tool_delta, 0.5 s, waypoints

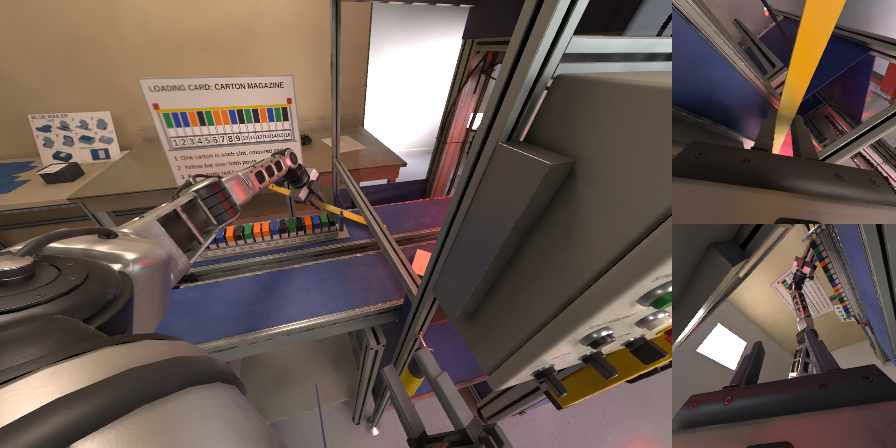R 90 319 111, -41 -26 88, -47 88 4, 57. L -54 427 664, 44 86 27, 43 -46 78, 21. Base. Head 36 38. Camera 1373, 0 61 79, 100 0 0

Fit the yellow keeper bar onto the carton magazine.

R500500500 L509505499500500499490 B500500500 E500500
